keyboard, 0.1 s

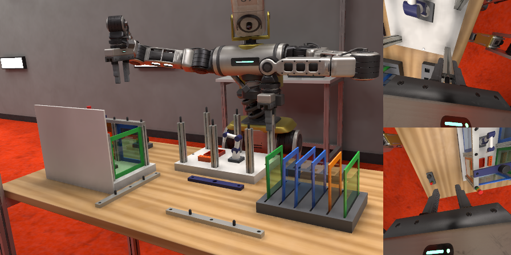R -280 162 1500, 0 100 0, -56 0 -83, 39. L 252 338 1304, 0 100 0, 55 0 83, 20. Base. Camera 477, -2 24 97, 100 7 0

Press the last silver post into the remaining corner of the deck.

L> f3 x20
